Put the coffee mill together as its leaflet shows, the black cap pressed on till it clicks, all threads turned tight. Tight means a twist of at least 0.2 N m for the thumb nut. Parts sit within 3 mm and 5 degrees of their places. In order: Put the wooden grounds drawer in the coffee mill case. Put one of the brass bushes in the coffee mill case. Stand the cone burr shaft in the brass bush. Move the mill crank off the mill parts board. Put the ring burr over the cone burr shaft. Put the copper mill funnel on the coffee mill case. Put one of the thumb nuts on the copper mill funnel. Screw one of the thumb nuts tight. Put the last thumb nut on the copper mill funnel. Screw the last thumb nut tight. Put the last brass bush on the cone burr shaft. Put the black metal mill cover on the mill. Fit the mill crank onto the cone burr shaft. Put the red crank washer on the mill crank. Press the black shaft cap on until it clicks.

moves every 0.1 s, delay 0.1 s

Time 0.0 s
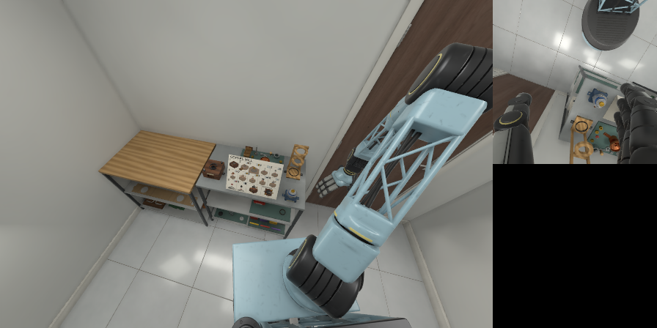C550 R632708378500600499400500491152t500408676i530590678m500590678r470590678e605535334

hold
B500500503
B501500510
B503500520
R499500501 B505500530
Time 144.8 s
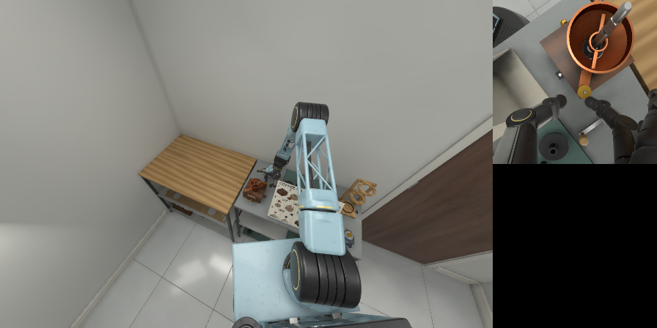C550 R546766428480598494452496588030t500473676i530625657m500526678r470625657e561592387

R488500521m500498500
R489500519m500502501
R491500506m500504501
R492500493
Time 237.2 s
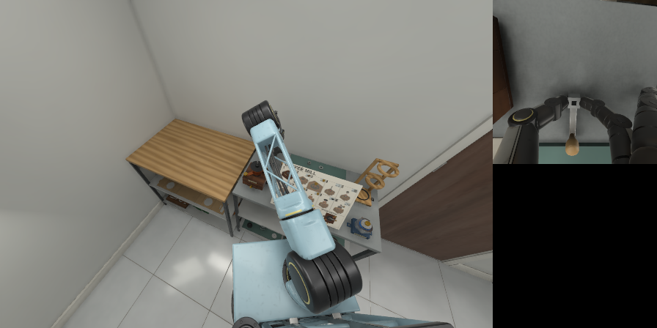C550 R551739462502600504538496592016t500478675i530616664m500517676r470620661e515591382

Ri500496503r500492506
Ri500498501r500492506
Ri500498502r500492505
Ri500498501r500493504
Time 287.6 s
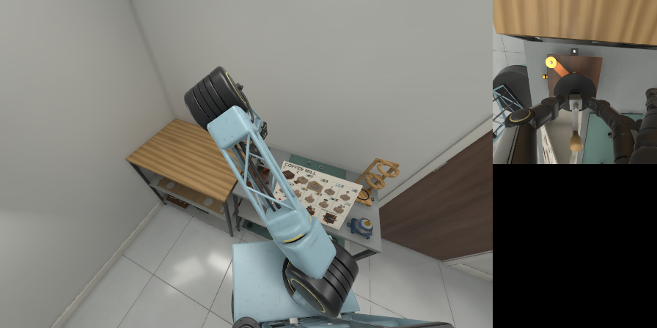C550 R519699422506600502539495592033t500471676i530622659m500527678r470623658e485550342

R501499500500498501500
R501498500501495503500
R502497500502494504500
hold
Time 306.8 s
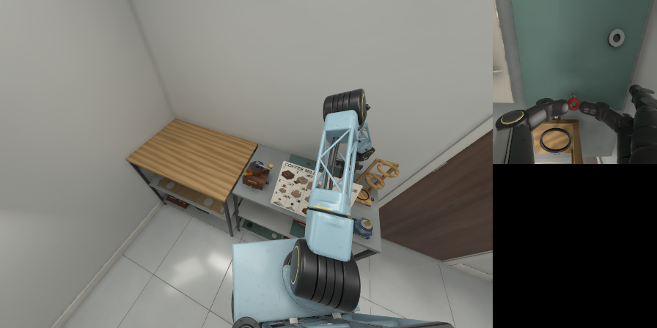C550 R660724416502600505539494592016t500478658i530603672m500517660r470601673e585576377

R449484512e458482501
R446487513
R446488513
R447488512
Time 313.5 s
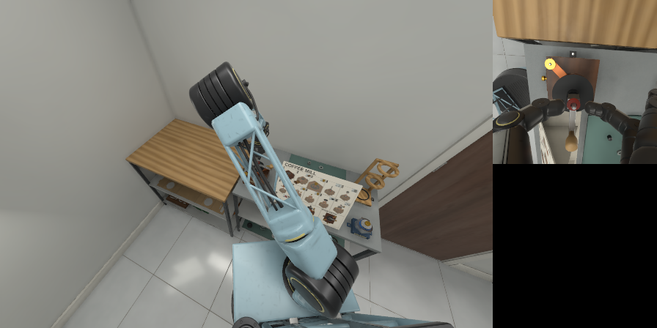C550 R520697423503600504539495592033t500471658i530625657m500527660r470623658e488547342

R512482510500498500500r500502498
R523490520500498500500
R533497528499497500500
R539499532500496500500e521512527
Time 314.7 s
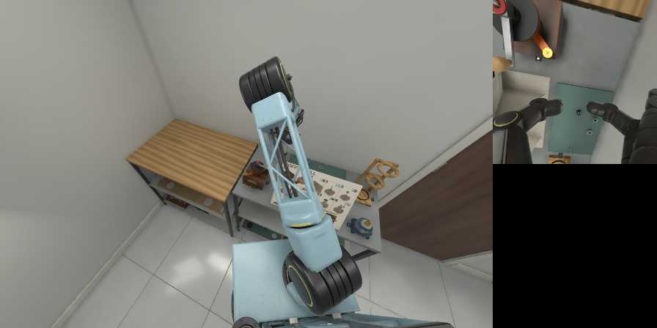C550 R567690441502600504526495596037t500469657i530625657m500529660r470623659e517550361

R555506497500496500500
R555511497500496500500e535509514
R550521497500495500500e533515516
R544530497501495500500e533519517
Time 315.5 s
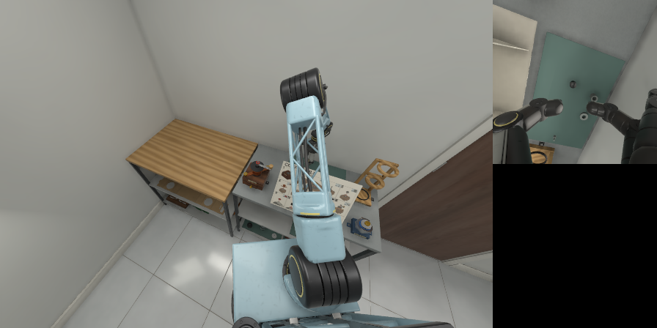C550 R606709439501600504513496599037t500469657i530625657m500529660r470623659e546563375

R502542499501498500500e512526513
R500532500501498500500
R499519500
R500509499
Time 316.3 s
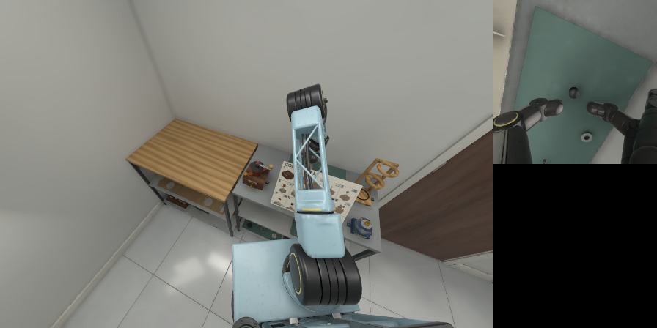C550 R609730439500600504508496600037t500469657i530625657m500529660r470623659e553575381

hold
R499502500
R499505500
R498512501500500499500
R497518501
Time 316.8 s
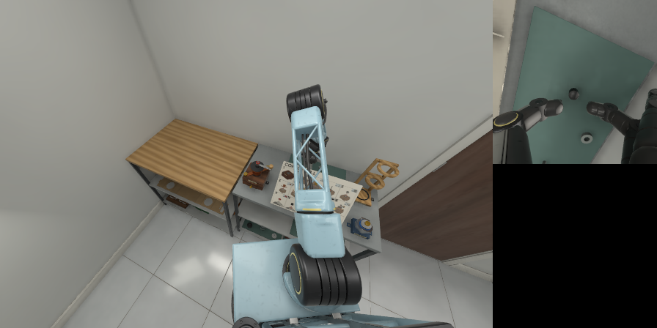C550 R608731439500600504508496600037t500469657i530625657m500529660r470623659e553576381

R497520501
R499518501
R500513500
R500506500
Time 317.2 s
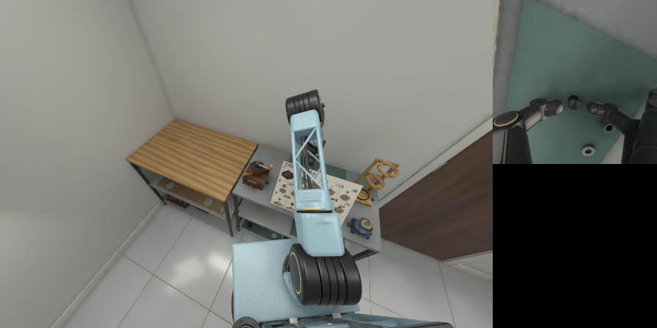C550 R608739440501600504508496600037t500469657i530625657m500529660r470623659e554581384

hold
hold
Rt500502500m500498500r500502498
R500501500t500506500m500495500
Rt500509500m500491500
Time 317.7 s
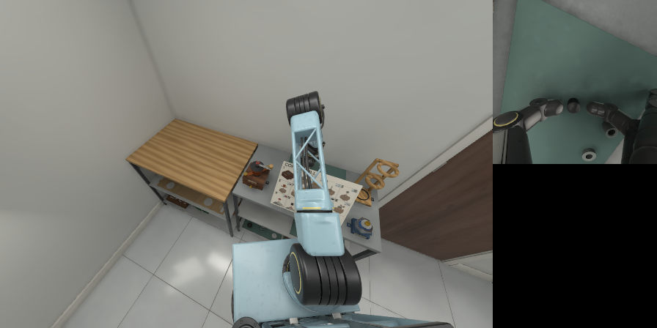C550 R608740440501600504508495600037t500469657i530625657m500529660r470623659e554582384

Rt500510500m500489500
Rt500499500i500499500m500498499r500502498
Rt500497500i500500499m500499500r500503497
Rt500497500i500500499m500498499
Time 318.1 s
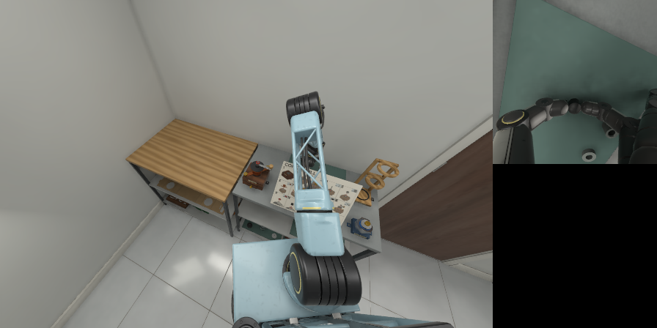C550 R608741440501600504508495600020t500477658i530624658m500520660r470622660e554583384

Rt500501499i500497503m500494498r500500499
Ri500495504m500494498r500496503
Rt500504500i500501499m500499501r500504496
Rt500502500i500503498m500500501
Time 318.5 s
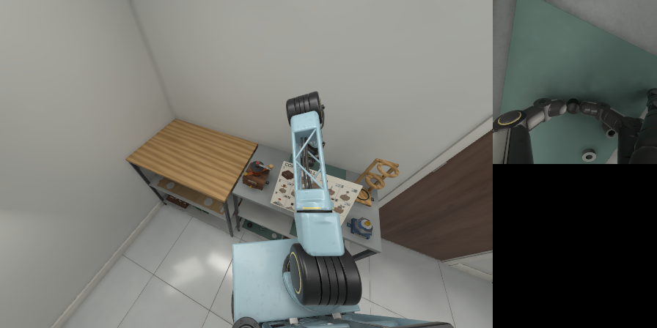C550 R608741440501600504508495600019t500475657i530621659m500517659r470617663e554583384

Rt500503499i500499501m500497499r500506495
Ri500493505r500499500
Rt500504499i500493506m500494497r500496503
Rt500503499i500492506r500496503
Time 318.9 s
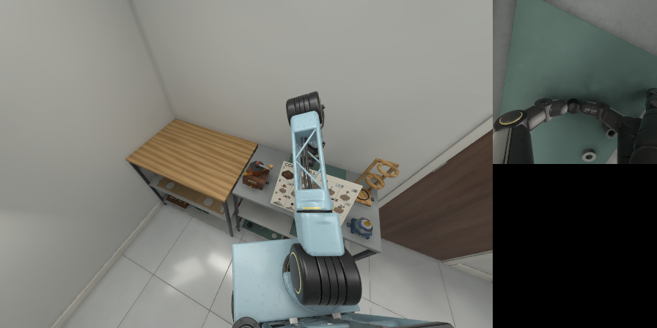C550 R608741440501600504508495600018t500476657i530620661m500517660r470617663e554583384

Ri500492506m500495498r500499501
Ri500492505r500500499
R500499500i500492505r500501499
R500497500i500492505
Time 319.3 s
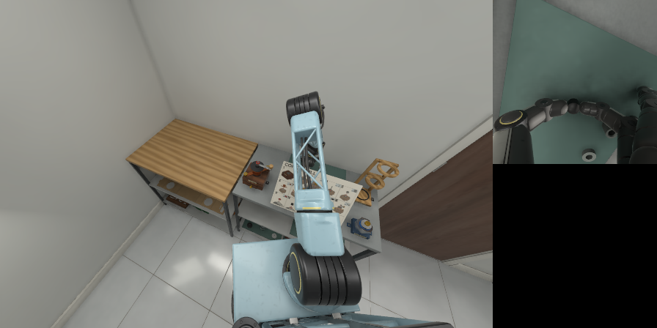C550 R608741440501600504508495600017t500476658i530611667m500517660r470611668e554583384

R500492500i500493504r500494503
R499481500i500494504r500494504e493488496
R496470500e488480492
R487461501r500495503e482472488
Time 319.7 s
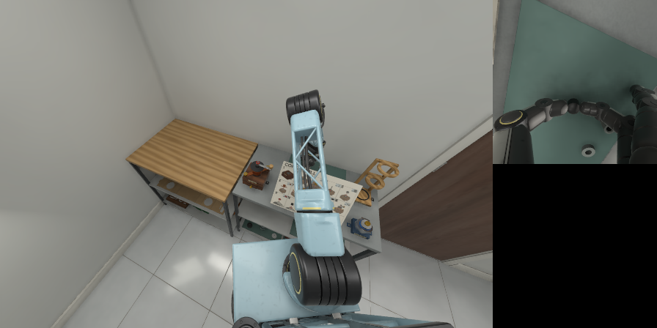C550 R607737440501600504509496600017t500476658i530602672m500517660r470607670e553580383

R479458501r500497501e476470486
R467462502e470472486
R459470502499499500500i500500499r500498501e466478486
R453477503e463483487
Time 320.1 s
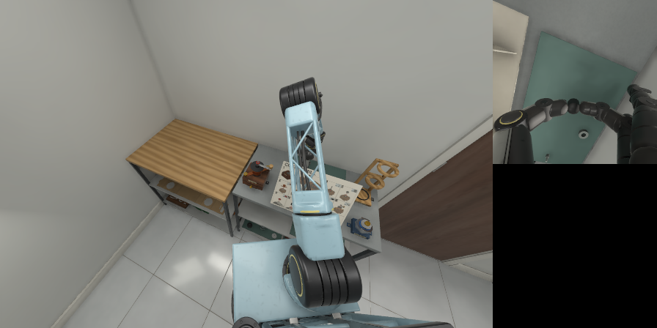C550 R599720440501600505509495599017t500476658i530601674m500517660r470603672e544568377

R450481502
R449483503
R450484503
R450484503499499500500e464491485
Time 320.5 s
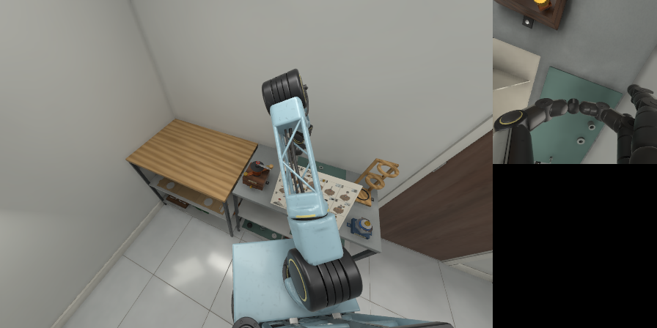C550 R578711441501600505508495600017t500476658i530600673m500517660r470601673e529560371

R449483503
R449483501500499500500
R450483499
R452483493e468489479
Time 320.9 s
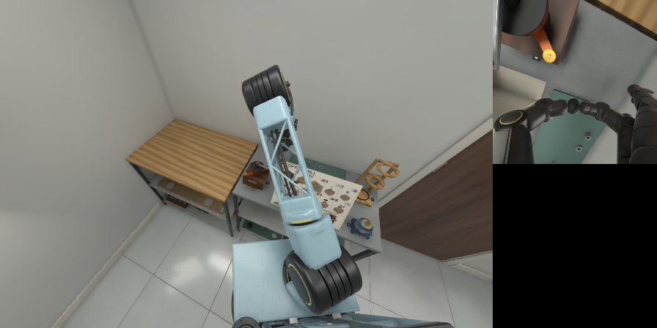C550 R556704442501600505507495600017t500476658i530601673m500517660r470601674e515556364

R453483486e469487476
R456483478
R460482472499499500500
R465484470
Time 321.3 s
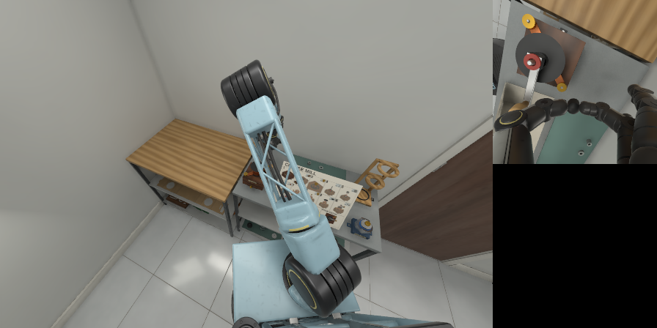C550 R536697436501600505507495600017t500476658i530601673m500517660r470601674e503549353

R469487472
R477491479
R485494486
R492499493
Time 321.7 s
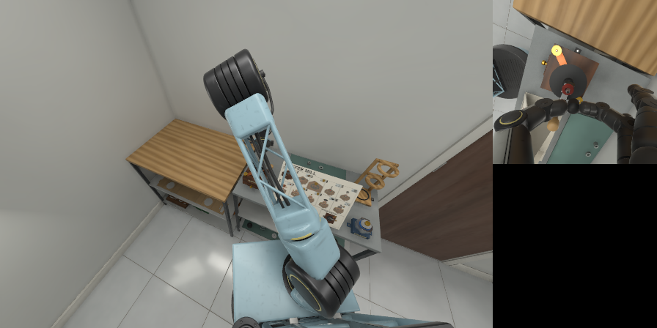C550 R523691425501600505506495600017t500476658i530601673m500517660r470601674e497541342

R497502498
hold
R501501500
hold
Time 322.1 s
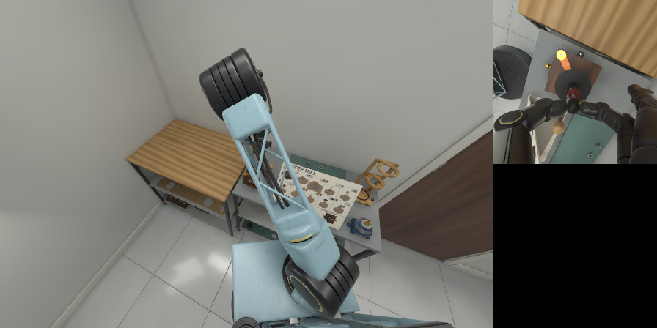C550 R521691423501600504506496600017t500476658i530601673m500517660r470601674e496541340

hold
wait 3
R499501500500500499500
R498503500
R496507501499500500500
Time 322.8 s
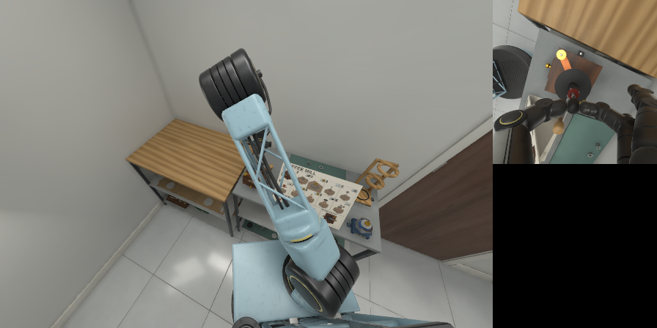C550 R521691423502600504506496600017t500476658i530601673m500517660r470601674e495541340

R497509501
R499510501499500500500e494509505
R499509500e495508504
R499506500
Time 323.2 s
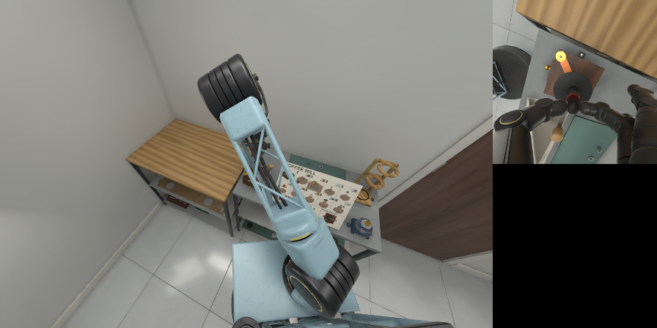C550 R520695423502600503506497600017t500476658i530601673m500517660r470601674e494544342

R500504500
hold
R498501500
hold
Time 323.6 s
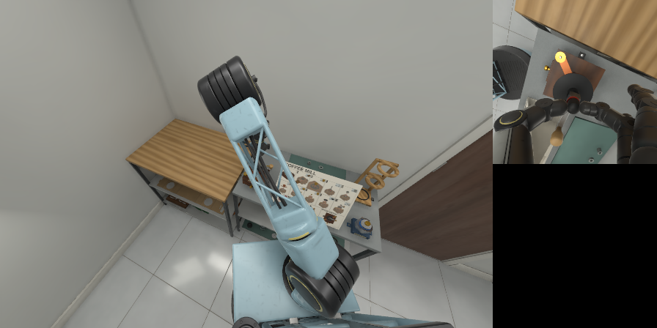C550 R519696423502600503506497600017t500477658i530601673m500517659r470601674e493545343

R498500501
hold
R499500500
hold
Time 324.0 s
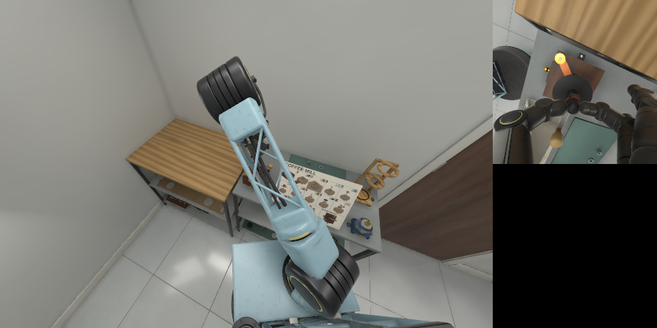C550 R519696423502600503506497600017t500477658i530601673m500517659r470601674e493545343

hold
Rt500503499m500493496r500499500
R500501500t500505498i500499501m500490495
Rt500506498i500497502r500497501
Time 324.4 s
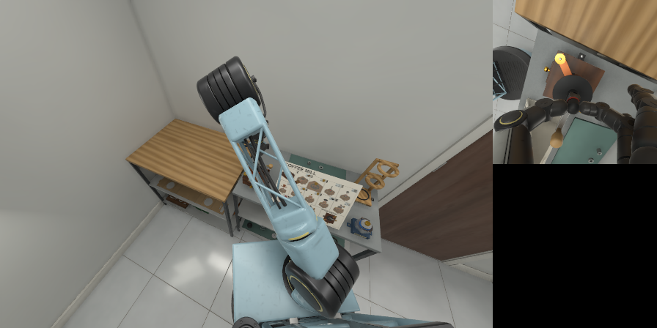C550 R518696423502600503506497600017t500477658i530601673m500517659r470600674e493545343

R500501500i500496502m500490495r500496502
R500503500i500496502
R500506500i500497502r500497502
R500507500
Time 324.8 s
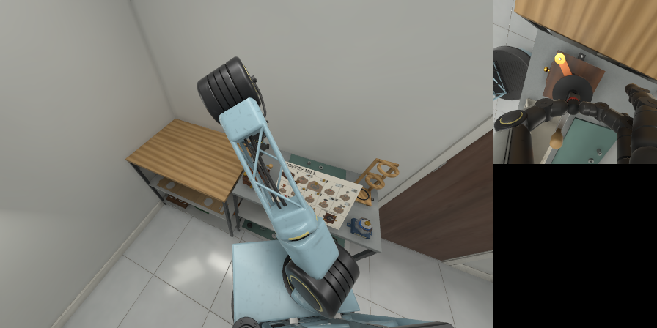C550 R518697423502600503506497600016t500477657i530597675m500516658r470596675e493546344

R500509500i500498501
R500509500t500507499m500489496r500499500
R500509500t500507498m500488496
Rt500509497m500487496
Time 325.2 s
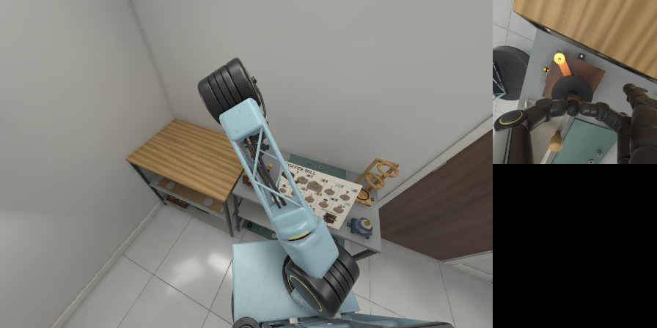C550 R519698424502600503506497600015t500477656i530594677m500516657r470595676e493546345

hold
R500504499m500486496
R500499499
R500497500
R500496500
R500495500t500508497m500489495
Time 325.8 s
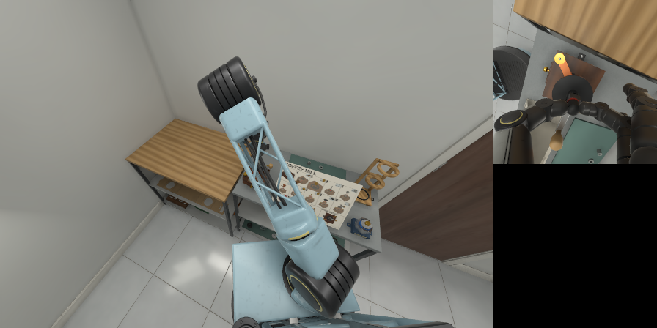C550 R519697423502600503506497600015t500477657i530594677m500516659r470595676e493545344

Rt500507497m500491496
Rt500506497m500493496
Rt500505497m500494497
R500499500m500495497
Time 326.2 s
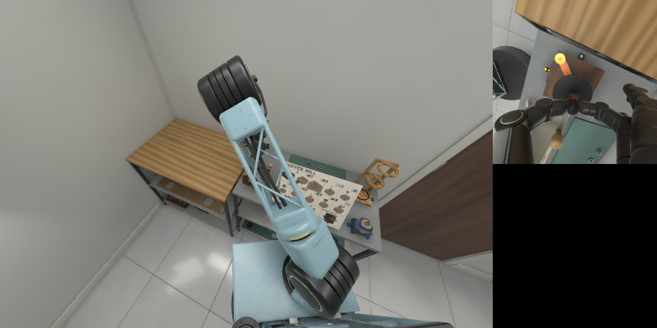C550 R519696423502600503506497600016t500477658i530594677m500516659r470595676e493545343

Rt500504498
Ri500501499r500501500
R500500500i500502499
R500502499i500501499
R500503499r500499500
R500502500i500499500m500494497
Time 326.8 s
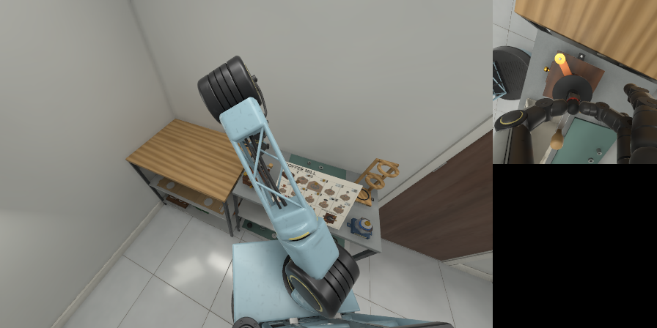C550 R519697423502600503506497600016t500477658i530596676m500517659r470596676e493545343

R500501500
R500502500t500505498m500493497
hold
Rm500492497
Rt500506497
hold
Rt500504498m500494497
Rt500501499m500498499
Rt500499500m500500501
Rm500501500
Rt500499500
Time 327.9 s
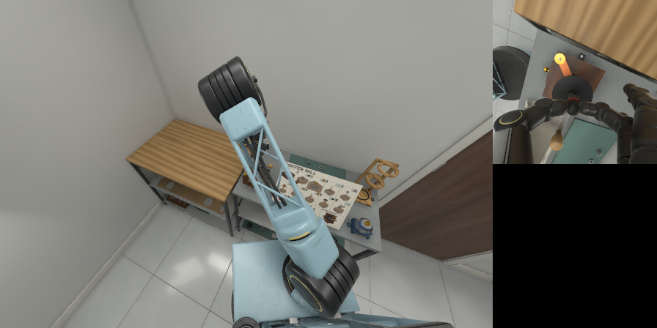C550 R518697423502600503506497600018t500476658i530594676m500517659r470595676e493546344

Rt500499500m500501500
Rt500497500i500502499m500503500r500502499
Rt500493501i500511495m500509500r500511494
Rt500493500i500516491m500509500r500517491
Rt500497500i500520488m500506501r500517490
Rt500501500i500518488r500515490
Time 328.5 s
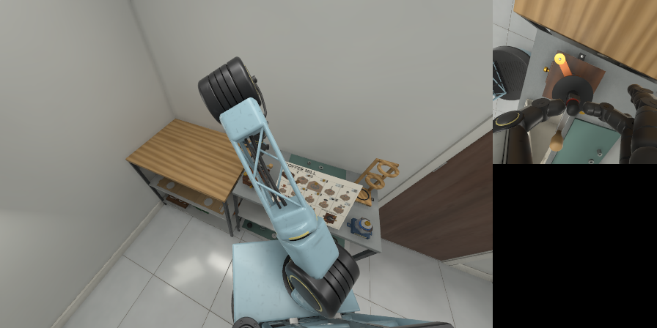C550 R518698423502600503506497600031t500470658i530604672m500524659r470604671e493546344

Ri500514490r500513490
hold
Ri500504496r500507495
hold
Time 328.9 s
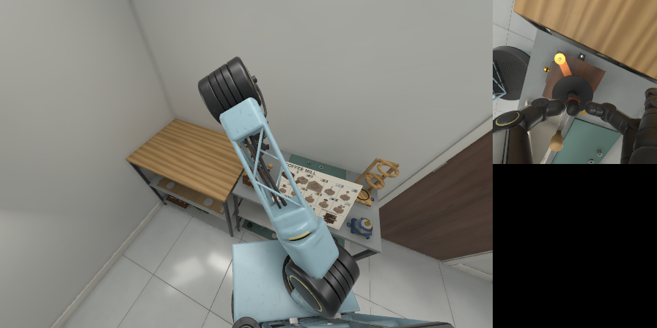C550 R518698423502600503506497600032t500471658i530622659m500527660r470621660e493546344

hold
R500497500t500496500i500501499m500504500
R500493500t500493500m500507500
R500482499t500490504i500501500m500510504
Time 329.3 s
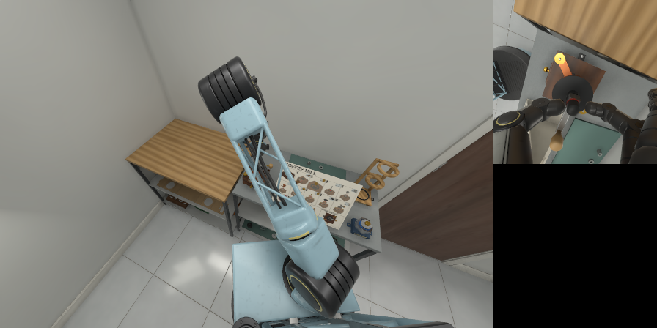C550 R518697423502600503506497600033t500471658i530624657m500527660r470625657e493545344

R499472497t500488509m500511509e498486484
R493464489t500488513m500511514
R486462481t500491512m500505510
R482464475t500495508m500505508
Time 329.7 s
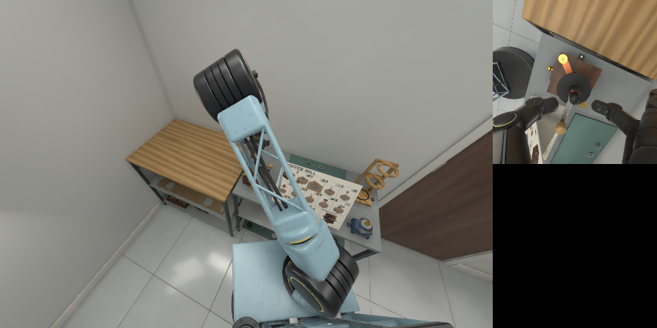C550 R517687421502600503506497600060t500458666i530625656m500541669r470625657e493539336

R482468474t500497505
R484476479t500500501m500502502
R488483485
R493491491
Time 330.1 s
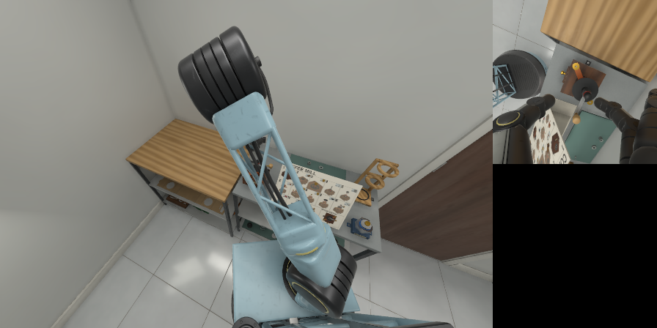C550 R510673411502600504506496600071t500452675i530625657m500546677r470625657e493529322

R498495496t500500499
hold
hold
R499500500
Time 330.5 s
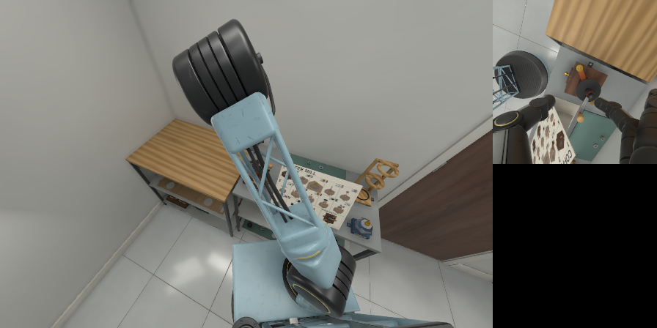C550 R508670409502600503506497600070t500452674i530625657m500546677r470625657e493527318

hold
hold
hold
hold
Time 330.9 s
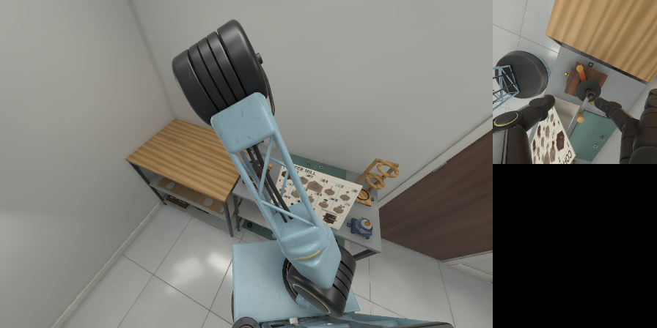C550 R508670409502600503506497600071t500452674i530625657m500546677r470625657e493527318

hold
hold
hold
hold
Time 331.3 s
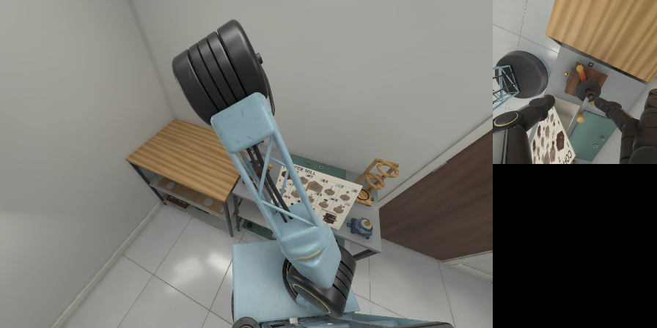C550 R508670409502600503506497600071t500452674i530625657m500546677r470625657e493527318

hold
hold
hold
hold
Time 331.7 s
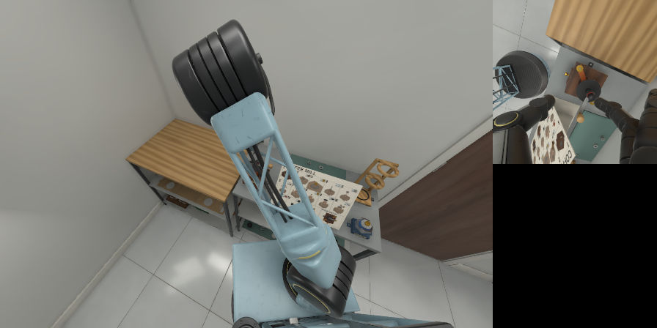C550 R508670409502600503506497600071t500452674i530625657m500546677r470625657e493527318

done
